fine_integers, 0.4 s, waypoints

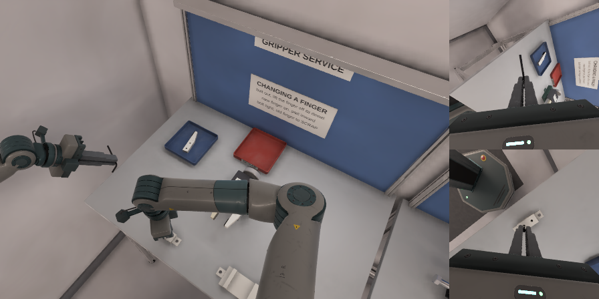R 471 42 48, 0 0 -100, 90 43 0, 9. L 630 278 135, 50 -50 -71, 50 -50 71, 5. Base. Camera 215 -200 906, 57 14 -81, 22 -97 -1
47139,4188,4770,16695,26600,-51,877,62997,27778,13468,22043,9149,3810,474,0,0,0

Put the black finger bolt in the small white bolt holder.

47092,4443,3769,16695,26602,-46,0,63000,27789,13474,22043,9147,3813,0,17,6,2
